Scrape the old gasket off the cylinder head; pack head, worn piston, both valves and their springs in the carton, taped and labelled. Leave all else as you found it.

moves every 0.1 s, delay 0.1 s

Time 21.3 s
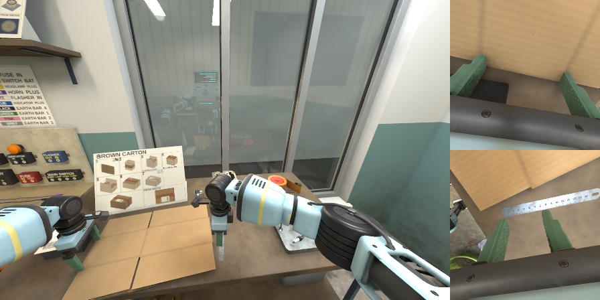C523 R495628345500600500500500600045e561571305 L379640341502600500522500402100e380570264 E493523

hold
R498501502
R497501503
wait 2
R498501501
hold
R500508500
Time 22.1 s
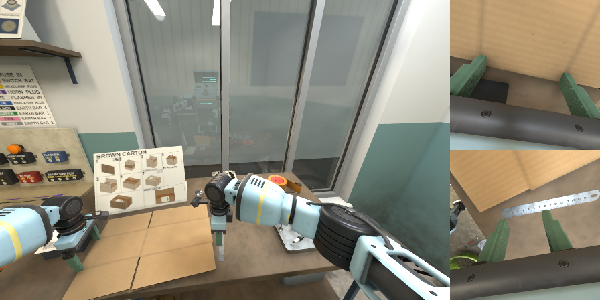C523 R495628345500600500500500600045e561571305 L379640341502600500522500402100e380570264 E493523

R503523498500501499500
R505533497
R505532497500501500500
R503526499
R500520500
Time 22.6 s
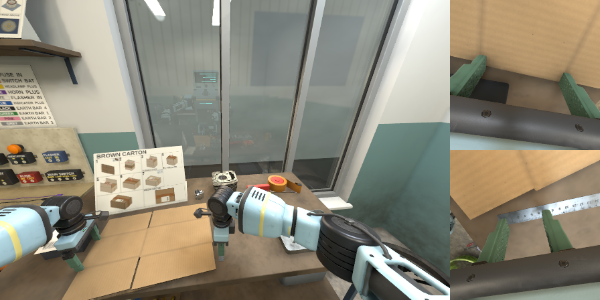C523 R497641343500600500501500600045e562577304 L379640341502600500522500402100e380570264 E493523

R499513501
hold
hold
R499509501
R499510501
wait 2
R499511501
R501512501500499500500
R514512501500490500500
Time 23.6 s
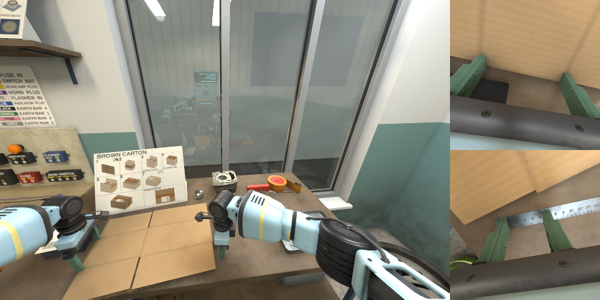C523 R497644344500600500501500600046e562580303 L379641341502600500522500402100e381570265 E493523

R529512501500480499500e528500499
R535512502500475499500e531498499 L493512498500500503500
R531512502501474499500 L494512497500499503500
R527512501501474498500 L499512490500497503500
R525512501501474498500 L506512481500494502500
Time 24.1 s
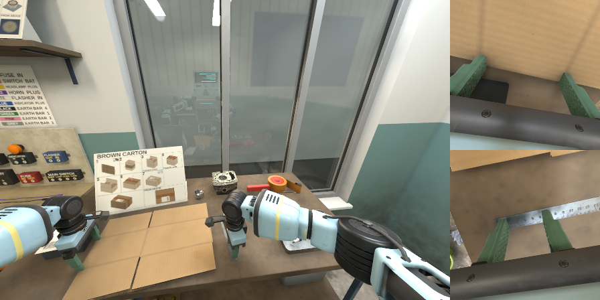C523 R508644344498600500468500595045e573578303 L379641341502600500523500403100e381570265 E493523

R525512501501474499500 L512512476500492501500
R525512501501475499500 L515512476500492501500e483499480
R525512501501474499500 L516512477500492501500
R524512501501474499500 L516512476500492501500
R521512500501474499500e516498496 L516512476499492501500
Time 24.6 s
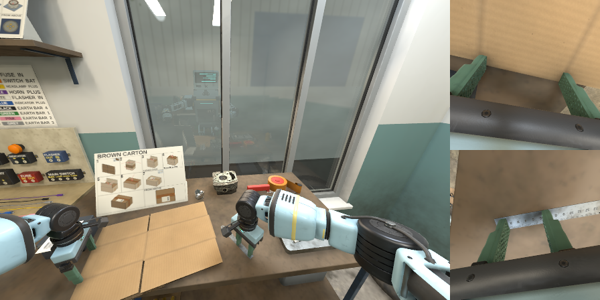C523 R520644345499600500429500570045e583577302 L385641330501600500536500407099e373568255 E493523

R518512500501474499500e514498497 L515508477499493500500
R514512500501474500500e511500497 L512491484
R511512499500474500500 L511471492500500500460
R508512498500474500500 L526465495502504496460
R506512498501474500500 L542474490502508492460
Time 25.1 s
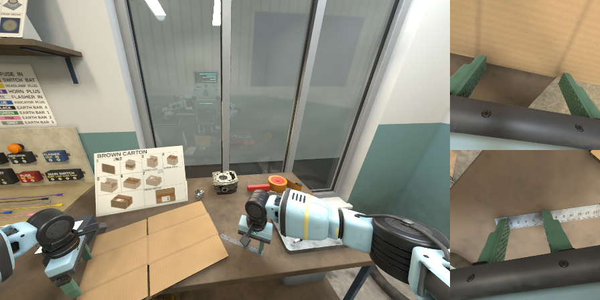C523 R527643344500600500405500530045e589574301 L392635321501600501544500410096e368565248 E493523

R505512498501474500500 L551482487503509491460
R505512498500474500500 L552483487503509491467e497495496
R505512498500474500500 L554484486503510490500e499495499
R504512497500474501500 L553485487504510490500
R503512495500473501500 L553491487507509493500
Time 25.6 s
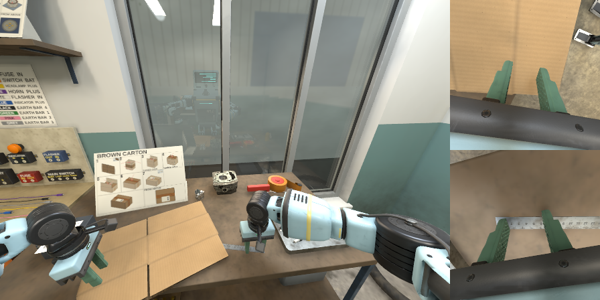C523 R528644343501600500401501484045e590574301 L417623313516599505529500404034e366563245 E493523

R501512493500473500500e504501499 L552499488511508497500
R500512492500473500500e503500499 L551506489515507500500
R500512491499473500500e502502499 L551512490519506502500
R499512490499474500500e502503498 L551514491521506503500
R498512488499474500500e503503498 L550515490520506503500
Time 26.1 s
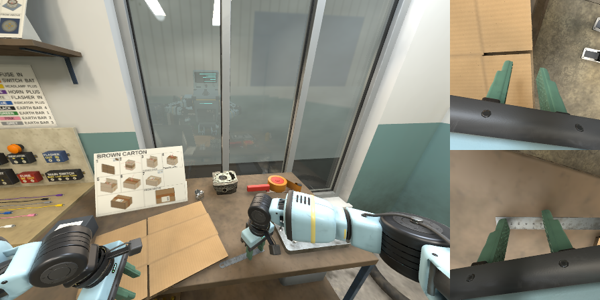C523 R528644340500600501420501440045e592572300 L445623306523594526515523404034e368566248 E493523

R497512486499473500500 L550513490521506503500
R497512485499473499500 L550513489521505504500
R497512485499473499500 L550512490522505504500
R498512485499475499500 L551512490522506504500e543540523
R500512489499484499500 L551512489522506504500e548539520
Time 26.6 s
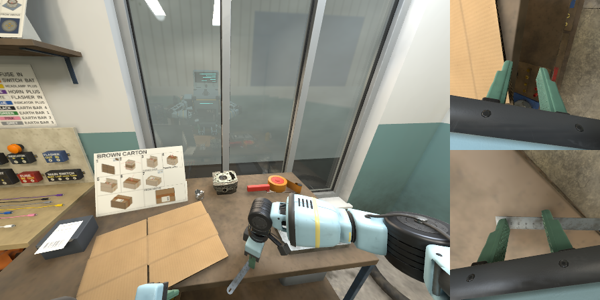C523 R527644335500600501456501410045e594571300 L472630300522578558504559419034e382583260 E493523

L551511489522506503500e551538515
L551511489522506503500e553536510
L551511488521505503500e555532507
L552510487521506503500e557528503
L549509488521506503500e553523500
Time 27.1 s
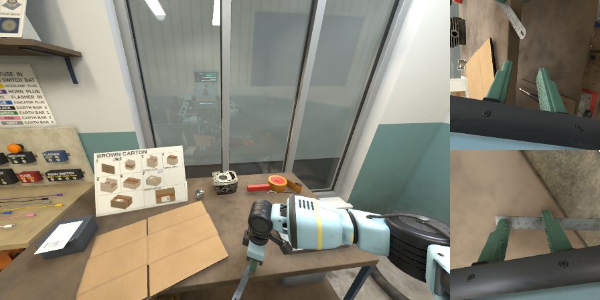C523 R526644333499600501468501405045e594571299 L500635293526550582494586449034e410603267 E493523

L530505492513503502500
L510502497504501501500
hold
hold
R502512496 L500500501
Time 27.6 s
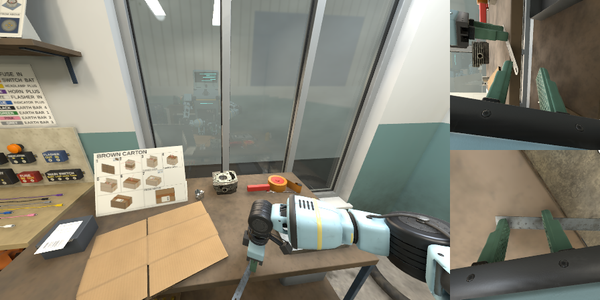C523 R526643333499600501468501405045e594571300 L513637289529534590489594468034e425609267 E493523

hold
L500500502
hold
hold
hold
R501512493 L487500505500507500500
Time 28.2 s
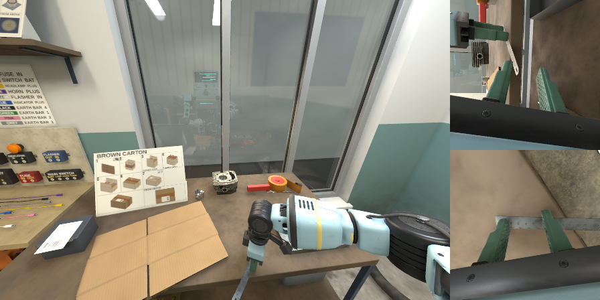C523 R526643333499600501469501405045e594571300 L513637289529534589489594467034e425609267 E493523

R501512489 L474500508500515500500
R501512486 L468500509500518499500e443462506
R501512486 L471500507499517499500
L482500505499510500500
R502512493
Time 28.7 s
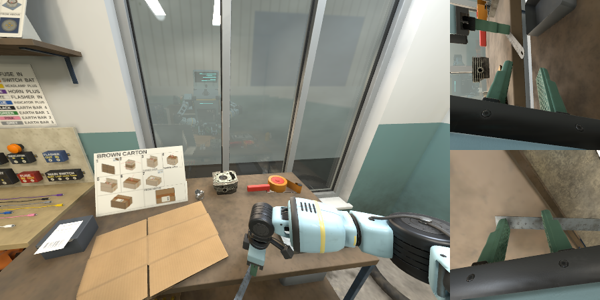C523 R526644330499600501469501405045e595571299 L501637293551534579482594471034e403595269 E493523

hold
L501500500500500500500
L501501502502500499500
L505507509509500494500
L510513517517500490500e512523491
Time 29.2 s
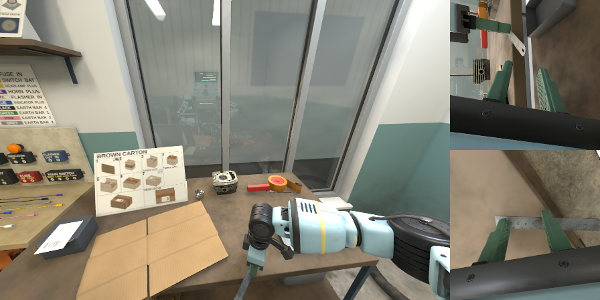C523 R526644330499600502469501405045e595571299 L501637294552531580483595474034e401594269 E493523

L512514519519500488500e518524492
L513511520517500489500
L515507523510500494500
L516503525
L517501527500500500500
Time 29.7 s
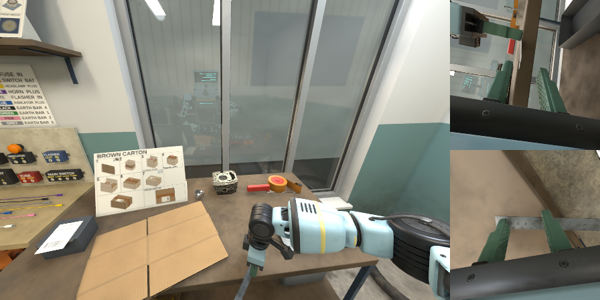C523 R526644330499600501469501405045e595571299 L508642305554500584500600500034e410604266 E493523

L516501527e517497511
L517500528e518496511
L516500526500500500466e517497509
L509500516
L503501505499500500500
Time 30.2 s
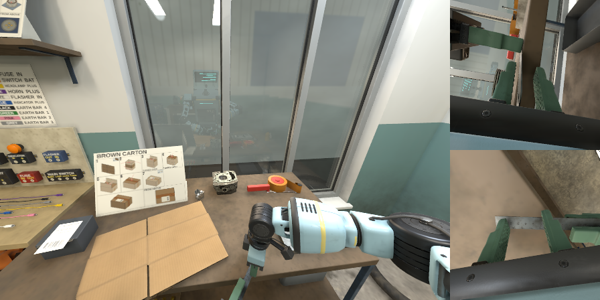C523 R526643330499600501469501405045e595571299 L517642318555499584500600501019e419603271 E493523

hold
hold
hold
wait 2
L500506503498500502512
L500504502
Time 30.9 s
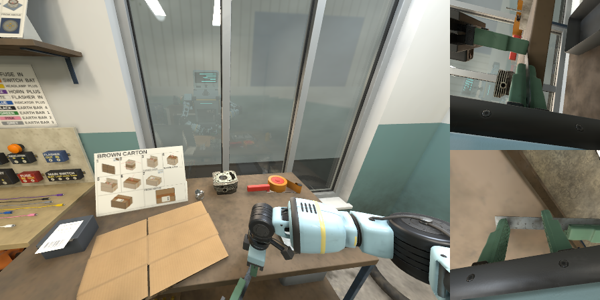C523 R526644330499600502468501405044e596571299 L517640319555497584502600502001e420603272 E493523

L500502502
L501498501499501501500
L504498499
L508498497
L506500497
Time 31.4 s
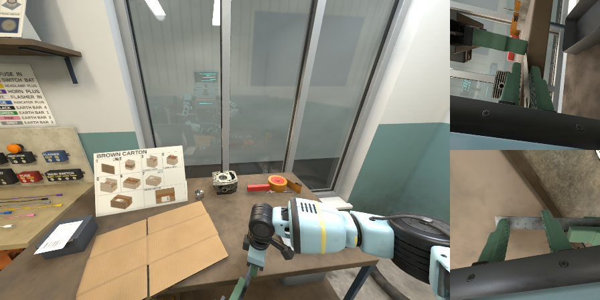C523 R526643329499600501468501405044e596571299 L518640318555500583500600500013e419602271 E493523

hold
hold
L500501500500500500487
hold
hold
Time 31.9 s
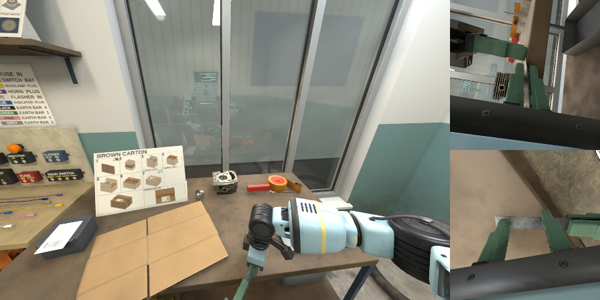C523 R526643329499600501469501405045e595571299 L519640317555500583500600500002e420603271 E493523

hold
hold
hold
R504490500
R506467503e505479502 L500500501
R504448505 L500494501
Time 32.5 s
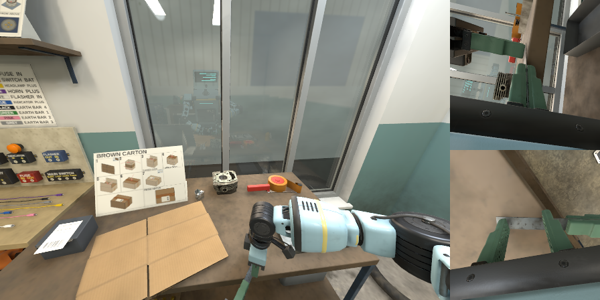C523 R527640329500600500469500405045e596570299 L519640317555498583501600501001e420603271 E493523

R502446502 L500485500
R503450502 L500472501e493485509
R507454505499498500481 L500462501e492480511
R515463511499491500500 L498458501e489478510
R524473517500483500500 L492460501499500501500e484477508
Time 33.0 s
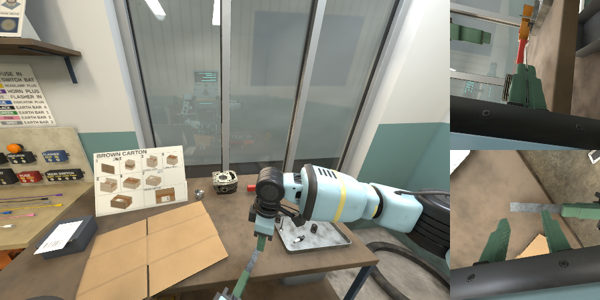C523 R530613332500600500472500404036e599557299 L519626317555500583500600500001e417597274 E493523

R533484523500477500500 L480467501495500503500e473471505
R539491527501473499500 L467473501491501505500e462463502
R542495530501471499500 L458476501489502507500e456456497
R544497531501471499500 L455479501489502507500e454453491
R545496531501471500500 L454479501489502507500e456450485
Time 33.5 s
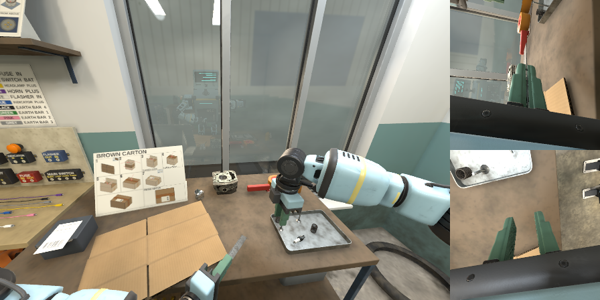C523 R549606346500600500518500402026e607553295 L503610317556517581490599487001e400579276 E493523

R545497531501470500500 L454479501489502507500e459448480
R545497531501470499500 L454479501488501507500
R544497531501471499500 L453479501488501507500
R544497531501471499500 L453479501488502507500
R543497530501471499500 L458480500490502507500
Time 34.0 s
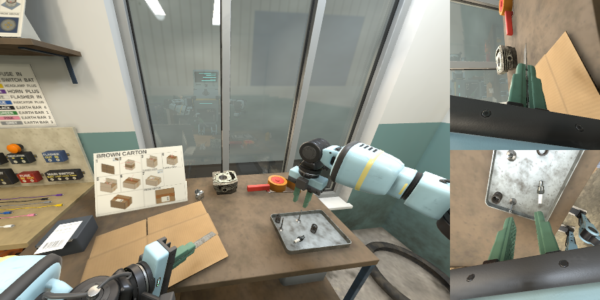C523 R574604362499600500566500425026e609552294 L478600318554541573475591467001e378551264 E493523

R541497529501472499500 L474487500494501504500e490465479
R538498528501474499500 L490496501e498484493
R528499520501482499500 Le501496500
R512500509501492499500
hold
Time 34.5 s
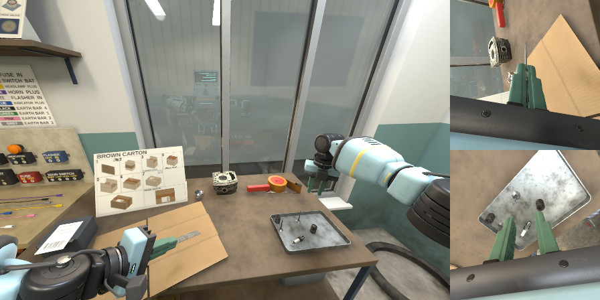C523 R592603375499600500591501459026e600551298 L468596318553550569470587460001e372537254 E493523

L500499500500500500500
hold
hold
hold
hold
R501500499 L500500499
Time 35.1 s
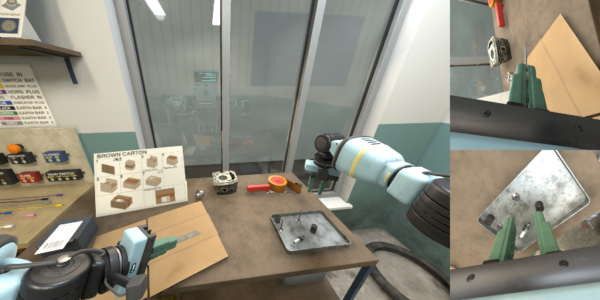C523 R592602376500600500592500460026e600551299 L468596318553550569470587460001e373537254 E493523

hold
hold
hold
B502498504
B506493515
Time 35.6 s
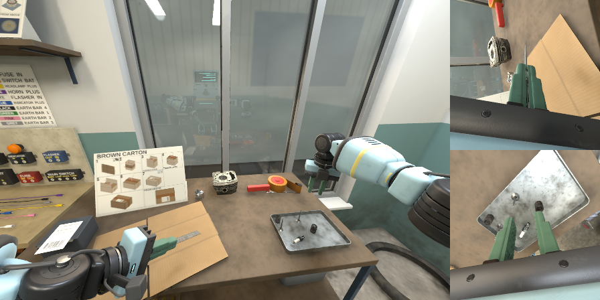C523 R592602375500600500591500460026e601551298 L468596318553550569470587460001e373537254 E493523

R501501501 B512487530
B519481544
B525476555
B528473564
B531470570
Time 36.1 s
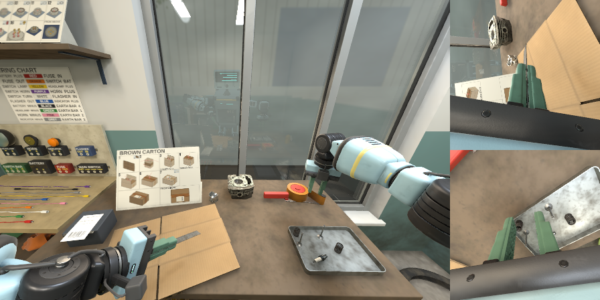C523 R593602376500600500591500460026e602551295 L468596318553550569470587460001e372537256 E493523

B532469572
B531470571
B530472568
B526475560
B521479549
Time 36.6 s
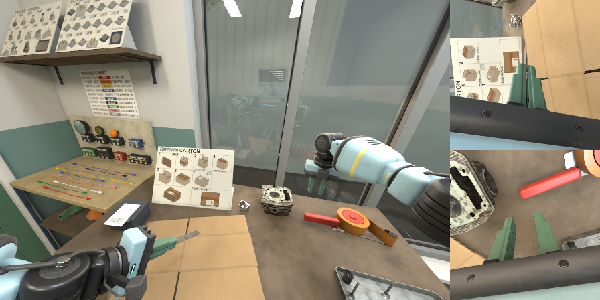C523 R592603375500600500591500460026e601551295 L468596318553550569470587460001e372537255 E493523

B516484537
B510490523
hold
hold
hold
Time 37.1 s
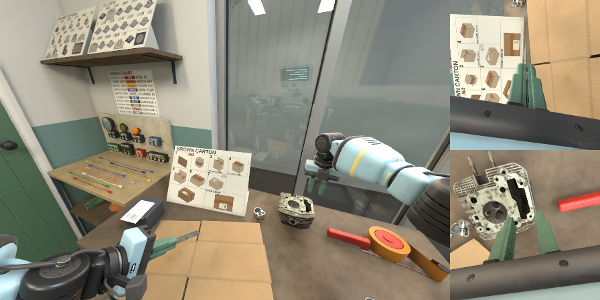C523 R593603375500600500591500460026e600551298 L468596318553550569470587460001e372537254 E493523

hold
hold
hold
hold
R500502499
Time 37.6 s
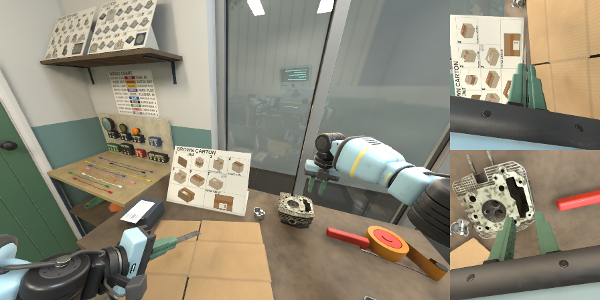C523 R593602375500600500591500460026e601551298 L468596318553550569470587460001e372537254 E493523

R502515498
R504529496500501500500
R504535495
R503533495500501500500
R502528497
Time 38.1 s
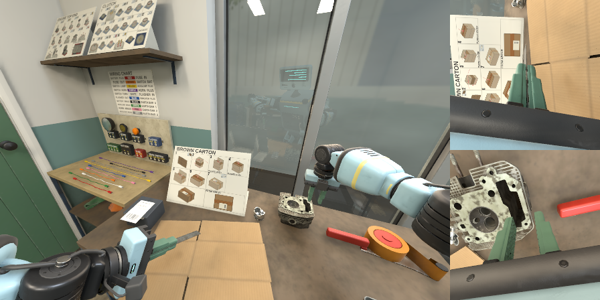C523 R594614374500600500591500459026e603556297 L468596318553550569470587460001e372537254 E493523

R501524499
R500522500
R500520500
R500511500
hold
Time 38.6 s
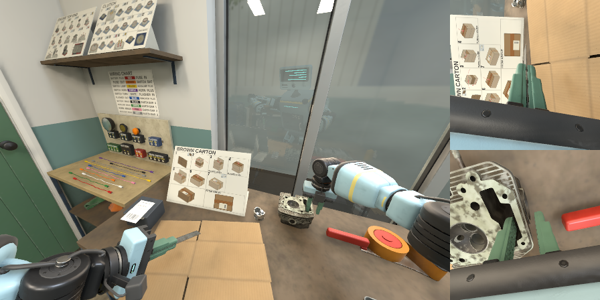C523 R594627373500600500591500458026e603563297 L468596318553550569470587460001e372537254 E493523

R500500500
hold
R500500500500500500490
R500500500
hold
hold
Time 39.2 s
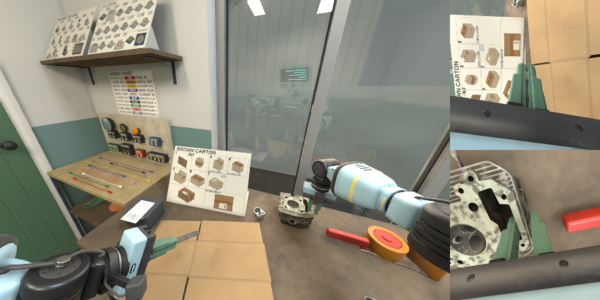C523 R594627373500600500591500458016e603563297 L468596318553550569470587460001e373537254 E493523

R500501500
R500507500
R500514500
R500518500
R500517500
R500510500
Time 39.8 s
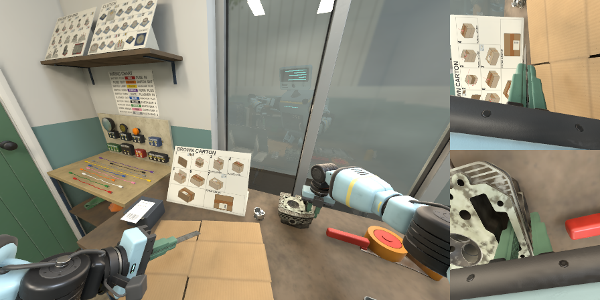C523 R594633373500600500591500458017e602566297 L468596318553550569470587460001e373537254 E493523

hold
hold
R501500500500500500483
hold
hold
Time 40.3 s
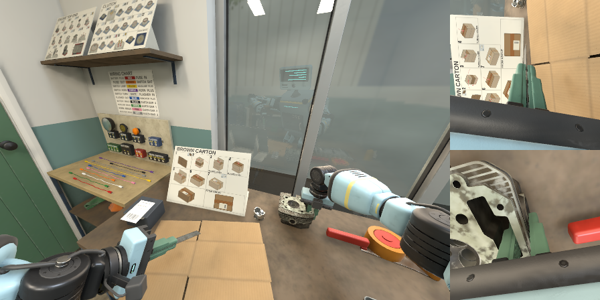C523 R594634373500600500591500459012e601567297 L468596318553550569470587460001e373537254 E493523

hold
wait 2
R501492500
R500484499e508489498
R497478495501502501500
R492478489502505503500
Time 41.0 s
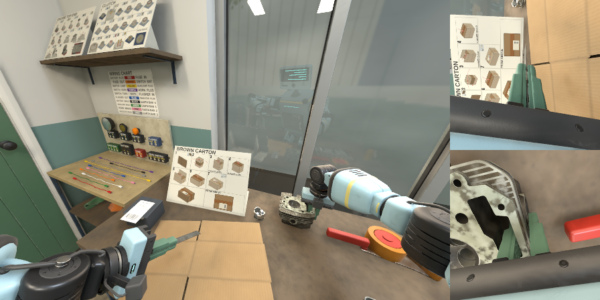C523 R595633372503600498591497458012e601565297 L468596318553550569470587460001e372537254 E493523

R489481478503507505500
R487487469503509505500
R486491465502511504500
R485494464501511503500
R484494466502511503500
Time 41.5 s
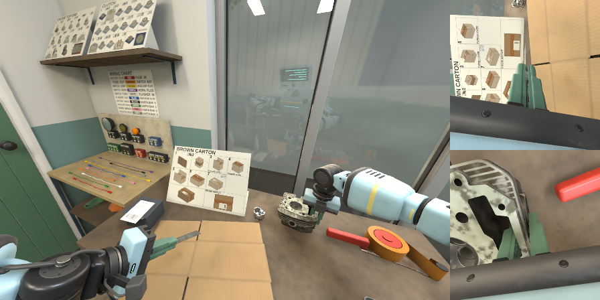C523 R590628359502600499584498445012e616562288 L468596318553550569470587460001e372537254 E493523

R484495465502511504500e522498480
R485495465501511504500e519495482
R485494465502511503500
R485494465502511503500
R485495466502511503500
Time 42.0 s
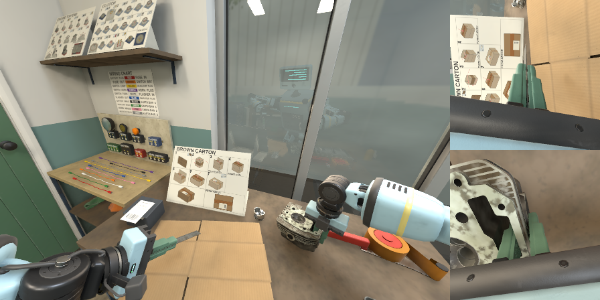C523 R583628340502600498570498429012e626561278 L468596318553550569470587460001e372537254 E493523

R487497470502509503500
R489499476503507503500
R494503487503505502500
R497507497
R499509501
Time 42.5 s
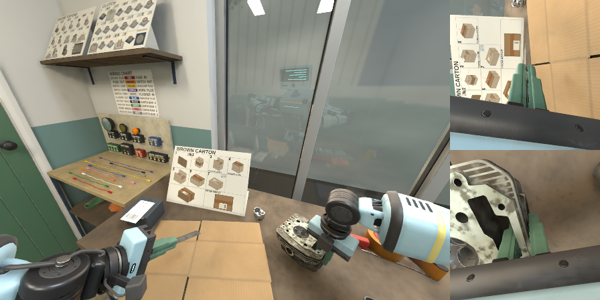C523 R577629325501600498558498419012e631562273 L468596318553550569470587460001e372537254 E493523

R499507501504499502500
R499502501
R499497501
hold
hold
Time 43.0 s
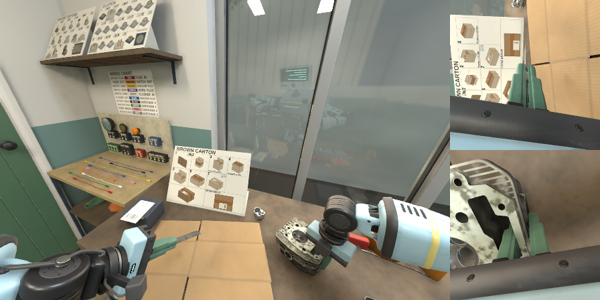C523 R577634325500600499559499419012e631564273 L468596318553550569470587460001e372537254 E493523

R499498501
R500500500
R500500500
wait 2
R500496500
hold
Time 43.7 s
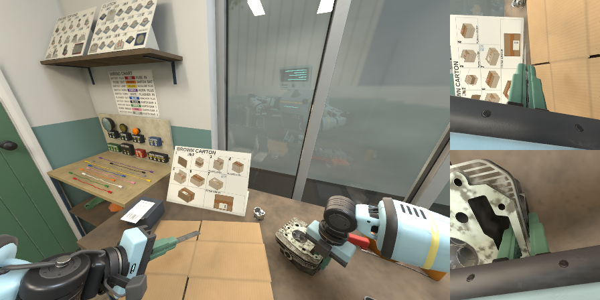C523 R577634326500600499559499419012e631564273 L468596318553550569470587460001e373537254 E493523

hold
hold
R500495499502500501500
hold
hold
hold
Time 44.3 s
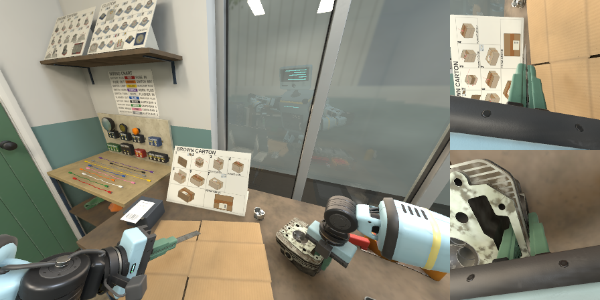C523 R577634325500600499559499419012e631564272 L468596318553550569470587460001e372537254 E493523

R499495501502500501510
R499500501501500500506
hold
R500501499
R500495500501501501500
R500490500
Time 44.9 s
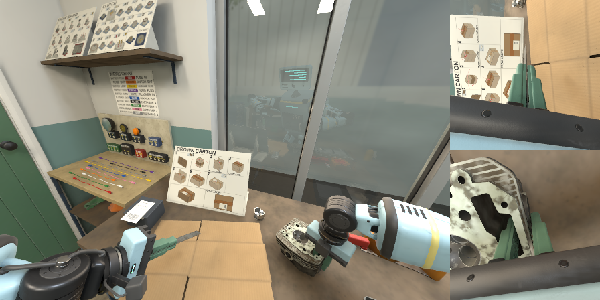C523 R577634326501600500559499419018e631564273 L468596318553550569470587460001e373537254 E493523

R500487499500500500500
R500485499
R500485500500500500507
R501482500
R501478500
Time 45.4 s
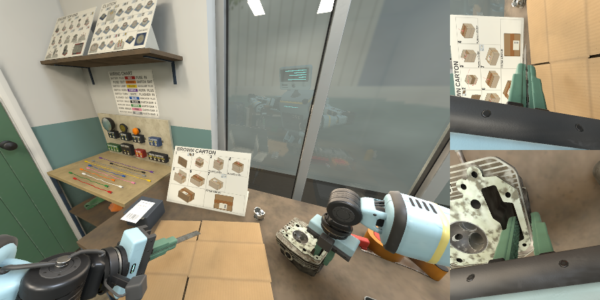C523 R577627326500600500558500419020e632562272 L468596318553550569470587460001e373537254 E493523

R497477505500499500500
R492479513500497500540
R486482523499495500540
R482485533499493500540e476494529
R479486539500491500536
